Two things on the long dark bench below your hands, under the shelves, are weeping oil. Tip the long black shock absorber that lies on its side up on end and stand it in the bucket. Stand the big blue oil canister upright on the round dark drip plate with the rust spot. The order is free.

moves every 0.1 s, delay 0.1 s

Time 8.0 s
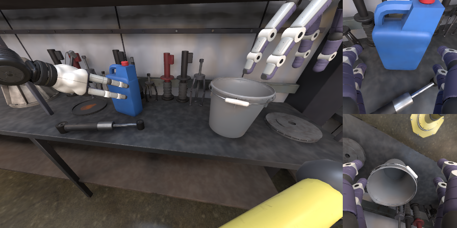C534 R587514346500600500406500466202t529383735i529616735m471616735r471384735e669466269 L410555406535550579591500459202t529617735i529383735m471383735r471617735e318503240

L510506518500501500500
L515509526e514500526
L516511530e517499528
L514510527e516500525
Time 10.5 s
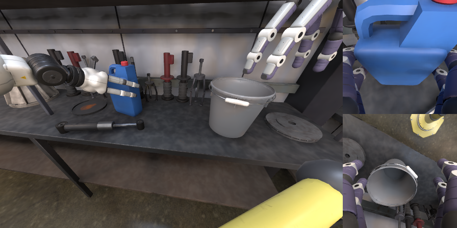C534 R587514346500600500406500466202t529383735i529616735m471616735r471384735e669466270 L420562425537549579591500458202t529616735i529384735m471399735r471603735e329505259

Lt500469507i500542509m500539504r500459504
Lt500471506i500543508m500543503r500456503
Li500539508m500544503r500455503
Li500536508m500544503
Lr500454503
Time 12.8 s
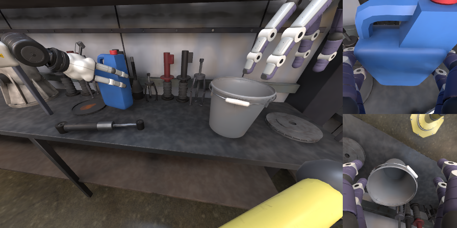C535 R587514346500600500406500466202t529383735i529616735m471616735r471384735e669466269 L400547429530552580594500465190t529608736i529392736m471400735r471601735e325506254

L448479506502494499500e491505492
L449480507503493499500e492504492
L450481507504493499500e493503494
L450481507504493499500e493504493
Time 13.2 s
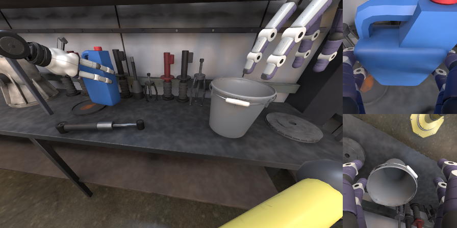C535 R587514346500600500406500466202t529383735i529616735m471616735r471384735e670466269 L378544434524552582596500472190t529608736i529392736m471400735r471601735e322509252

L449484506503494499500e494504495
L449486506503494499500e494505496
L451492506503493500500e495505498
L455497506503493500500e495507498
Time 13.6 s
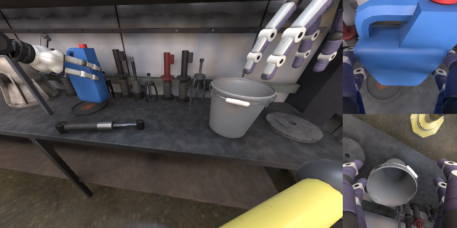C535 R587514346500600500406500466202t529383735i529616735m471616735r471384735e670466269 L352542439517552584598500481190t529608736i529392736m471400735r471601735e320513252

L465505504503494500500e495507499
L477511501e493508495
L489513499503498499500e494506495
L497511497503498499500e494506496
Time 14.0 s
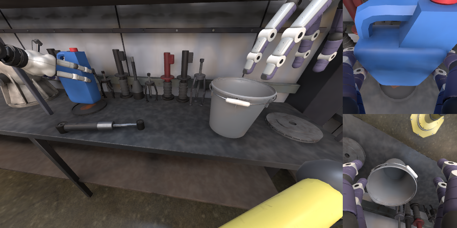C535 R587514346500600500406500466202t529383735i529616735m471616735r471384735e670466269 L340550441513552584599500485190t529608736i529392736m471400735r471601735e319518253

L501506497e495504496
L503502496e496501495
L502499496e497500496
L502497496e497501497
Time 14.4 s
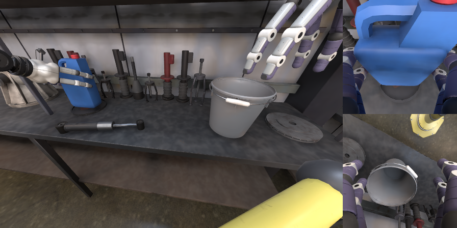C535 R587514346500600500406500466202t529383735i529616735m471616735r471384735e670466269 L339558441511552585599500487190t529608736i529392736m471400735r471601735e317520252

L501494496e497501497
L502491496e498499497
Le499500498
hold
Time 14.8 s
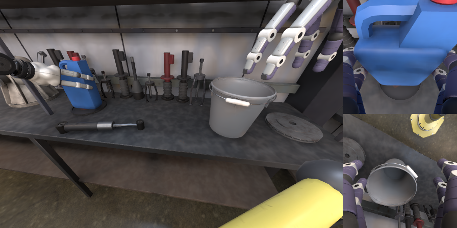C535 R587514346500600500406500466202t529383735i529616735m471616735r471384735e670466269 L339559441511551585599500487190t529608736i529392736m471400735r471601735e317520252

hold
L501493497
L501495497
L501496497
L501496497
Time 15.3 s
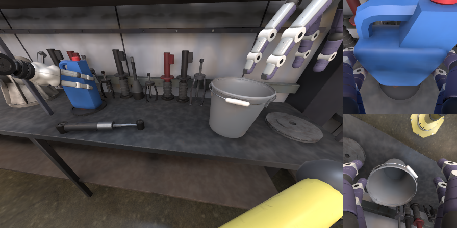C535 R587514346500600500406500466202t529383735i529616735m471616735r471384735e669466269 L339559441511551585599500487190t529608736i529392736m471400735r471601735e317520252

hold
hold
L501503500t500484505i500526507m500529504r500470504
Lt500495502i500508503m500508502r500491502
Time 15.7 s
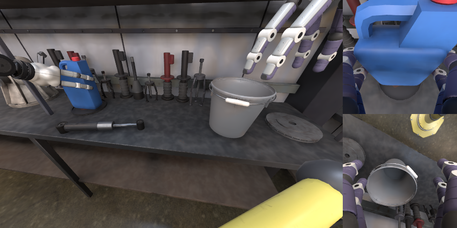C535 R587514346500600500406500466202t529383735i529616735m471616735r471384735e669466269 L339559441511550586599500487190t529608736i529392736m471400735r471601735e317521252

Lt500501500i500499500m500499500r500501500
Lt500502500i500498501m500497500r500503500
L500501499t500503500i500499501m500494500r500506500
Lt501505500i500499501m500485500r500515500
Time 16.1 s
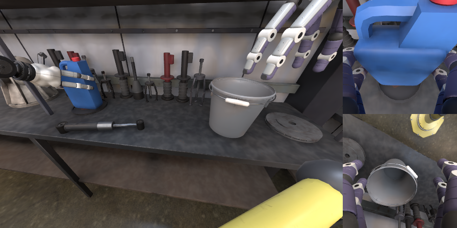C534 R587514346500600500406500466202t529383735i529616735m471616735r471384735e669466269 L340558442512548587599500487202t529613735i529385734m471396735r471604735e316521252

Li500500501m500488500r500512500
Lt501502500i500500501
hold
hold
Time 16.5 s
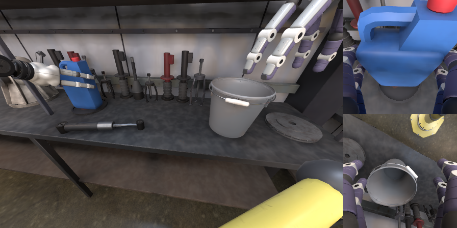C534 R587514346500600500406500466202t529383735i529616735m471616735r471384735e669466270 L339557442512548587599499487202t529619734i529380734m471383735r471617735e316521252

L500510498i500504502
L499509492t501498501i500505502
L498507483i500506502e495494487
L496504472t500498501
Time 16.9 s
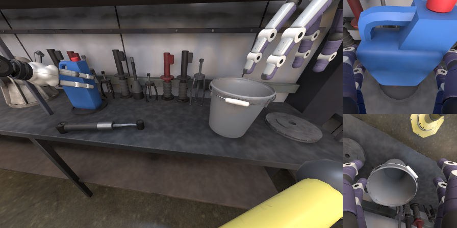C534 R587514346500600500406500466202t529383735i529616735m471616735r471384735e669466269 L339558438512549587599499487202t530617735i529383735m471383735r471617735e314520248

L495498464t499499500
L493496456i500499500
L493495454i500498499
L493496457e485500461
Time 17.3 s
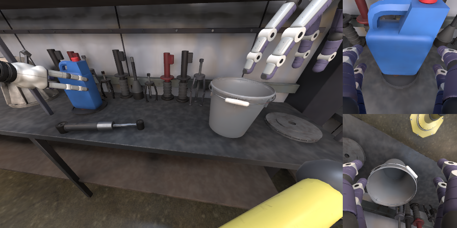C534 R587514346499600500406499466202t529383735i529616735m471616735r471384735e669466270 L336553419511548587599501487202t529616735i529384735m471383735r471617735e308517232

L494497463e488501466
L496499469e491502473
L496501477
L497503487
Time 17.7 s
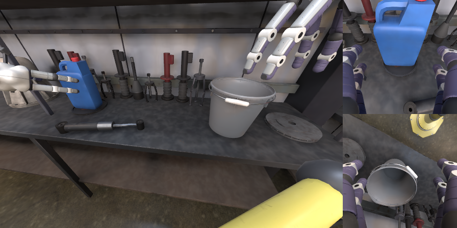C534 R587514346499600500406499466202t529383735i529616735m471616735r471384735e669466270 L335551408511548587599500487202t529616735i529383735m471383735r471617735e304517220

hold
L500506500
hold
hold
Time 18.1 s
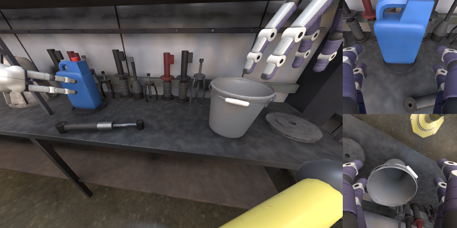C534 R587514346500600500406500466202t529383735i529616735m471616735r471384735e669466269 L335552407512550586599500487202t529616735i529383735m471383735r471617735e303518219

hold
hold
L499502499
hold
hold
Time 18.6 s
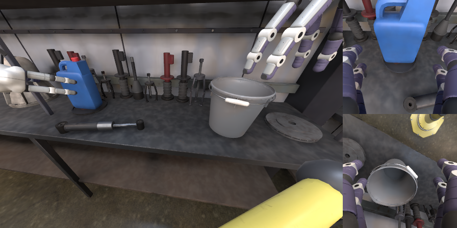C534 R587514346500600500406500466202t529383735i529616735m471616735r471384735e669466269 L334553407512550586599500487202t529616735i529383735m471383735r471617735e303518219

hold
R507502497503499503500t500507500i500493500m500493500r500507500
R515504494506498507500t500512500i500488500m500488500r500512500
R524506490509497511500t500511500i500489500m500489500r500511500
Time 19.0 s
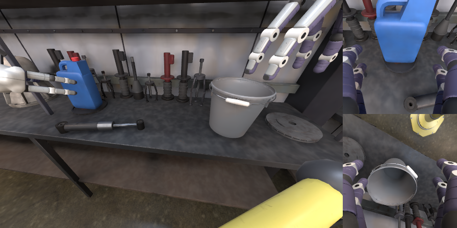C534 R590515345496600504406497465192t529391735i529609735m471609735r471391735e676471267 L334553407512550586599500487202t529616735i529383735m471383735r471617735e303518219

R528507490510497513500t500508499i500489499m500489499r500511499
R527507490509498512500t500506500i500489500m500489500r500511500
R524505492507498511500t500505500i500489500m500489500r500511500e543564500 L500500501
R520504493506498510500t500506500i500488500m500488500r500512500
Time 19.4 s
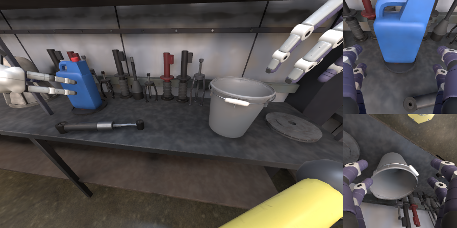C534 R600518342477596518409485460168t529401735i529595735m471595735r471405735e697499264 L335553407512550586599500487202t529616735i529383735m471383735r471617735e303518219

R517504495506498509500t500507500i500489500m500489500r500511500
R514503495506499508500t500508500i500489500m500489500r500511500
R513501495505499507500t500509500i500488500m500488500r500512500 L499500500
R511501496504499506500t500509500i500488500m500488500r500512500 L499500500
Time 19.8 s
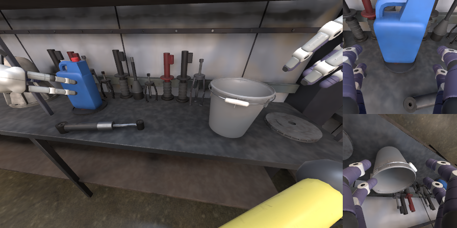C534 R606518340462589527413476456144t529411735i529580735m471580735r471420735e708526270 L335553407512550586599500487202t529616735i529383735m471383735r471617735e303518219

R507501499504498504500t500509500i500488500m500488500r500512500
R505501499503498503500t500510500i500488500m500488500r500512500
R504500499503499503500t500510500i500489500m500489500r500511500
R505500498503499504500t500510500i500495500m500495500r500505500
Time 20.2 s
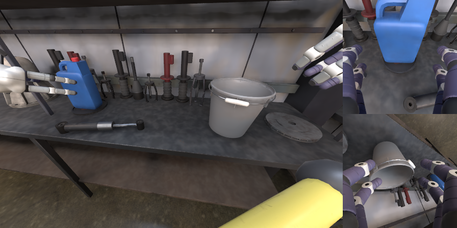C534 R608518340454582533417472452113t529425735i529564735m471564735r471436735e709543282 L335553407512550586599500487202t529616735i529383735m471383735r471617735e303518219

R505500499503499504500t500510500i500496500m500496500r500504500
R502500500503498503500t500511500e485531548
R500500501503498503500t500501500i500494500m500494500r500506500e488521533
R501501499503498503500t500508499i500484498m500484498r500516498e495514512 Le500500499
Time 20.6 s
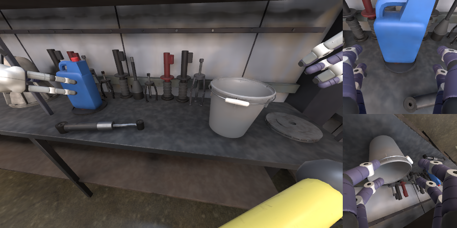C535 R608516340447576537420469449100t529435735i529561735m471561735r471439735e701559306 L335553407511550586599500487202t529616735i529383735m471383735r471617735e303518219

R502500499503498503500t500503500i500497500m500497500r500503500e500510502 L501499499
R501499500503498503500t500504500i500505500m500505500r500495500e498511503 Le499502500
R497497501505498505500
R492494501509496508500e484527526
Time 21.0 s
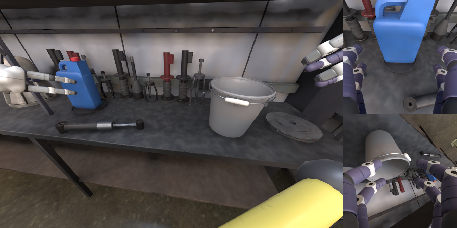C534 R607515340440568541424468443096t529439734i529560734m471560734r471440734e699567311 L334553407512550586599500487202t529616735i529383735m471383735r471617735e303519219

R484492502513494509500e481528528 L500500500
R473489504514492508500e481523527
R462487504513490505500
R452488503512489500500 L499500499
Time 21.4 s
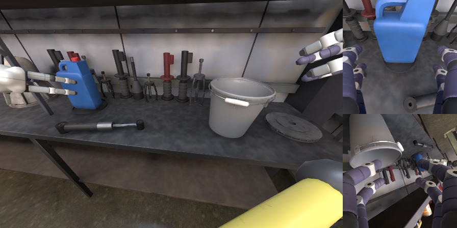C534 R596511341430554546434472430096t529439734i529561734m471561734r471439734e691576321 L335553407512550586599500487202t529616735i529383735m471383735r471617735e303519219

R456491502509490498500
R469494500506493498500
R482497500503495500500e501492498
R486498500502496500500e500496501
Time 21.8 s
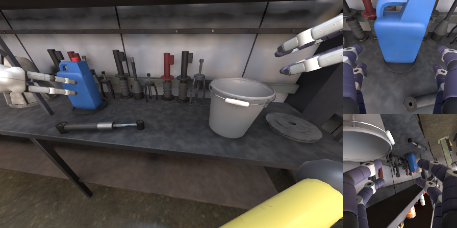C534 R582508342428555543440483422096t529439734i529561734m471561734r471439734e696566315 L335553407512550586599500487202t529616735i529383735m471383735r471617735e303519219

R486497499502497500500
R485497499502497499500
R485497499502497498500
R486497500502497499500e514477467
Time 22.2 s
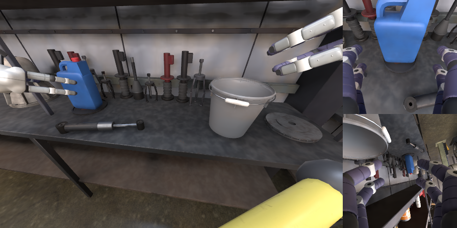C534 R575508342428556541443487419096t529439734i529561734m471561734r471439734e702558305 L334553407512550586599500487202t529616735i529383735m471383735r471617735e303519219

R490496500502498500500e506489484
R493496501e496500507 L500500500
R492497503501499501500e494499509
R493499500500499500500e498497503 L499501500
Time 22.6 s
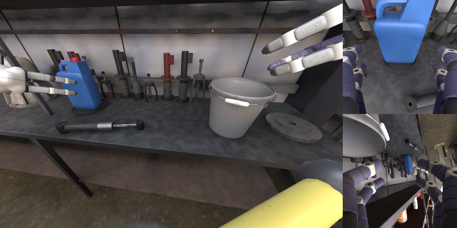C535 R572507342428556540445489417096t529439734i529561734m471561734r471439734e702555303 L334553407511550586599500487202t529616735i529383735m471383735r471617735e303519218

R495498498500499499500e498494501
R496499501e499494501
R495499501501499499500e496494505
R495499500501499499500e495496508
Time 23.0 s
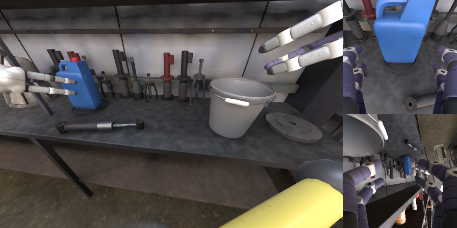C534 R569507342428557540446490417096t529439734i529561734m471561734r471439734e701552306 L334553407512550586599500487202t529616735i529383735m471383735r471617735e303519219

R495500499501500499500e495498509 L500500499
R495500501500500499500e495498510
R495500501500499499500e494497510
R495499500500499499500e494497510
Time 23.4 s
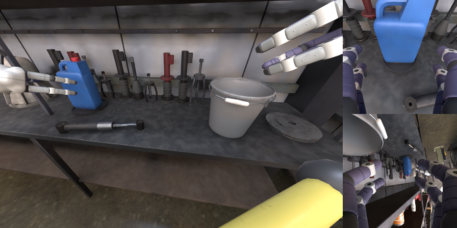C534 R567507342429558540446492416096t529439734i529561734m471561734r471439734e699551310 L335553407512550586599500487202t529616735i529383735m471383735r471617735e303519219

R495500499501499498500
R495500500
R494499500500499499500
R495499500500499499500
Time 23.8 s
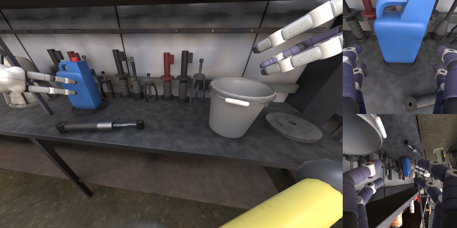C534 R565506342430559539447493415096t529439734i529561734m471561734r471439734e696550315 L335553407512550586599500487202t529616735i529383735m471383735r471617735e303519219

R495499500
R495500500501499499500
R495500500501499498500
R495500500
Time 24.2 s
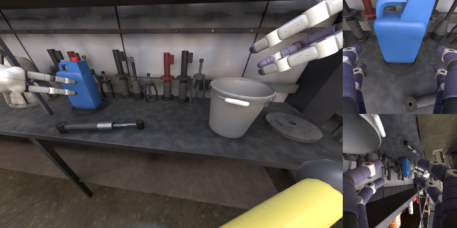C534 R563506342431560539448495415096t529439734i529561734m471561734r471439734e693549319 L335553407512550586599500487202t529616735i529383735m471383735r471617735e303519219

R494499500500499499500
R495500500500499499500
R491500501500498497500 L500499500
R478499501501497494500
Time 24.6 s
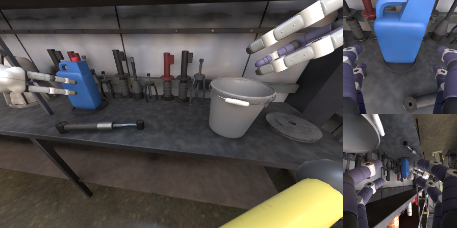C534 R559506342432563538450497414096t529439734i529561734m471561734r471439734e689547324 L334552407512550586599500487202t529616735i529383735m471383735r471617735e303519219

R467498501502496491500
R460498501502496490500
R459497502502496489500
R457498502502496488500
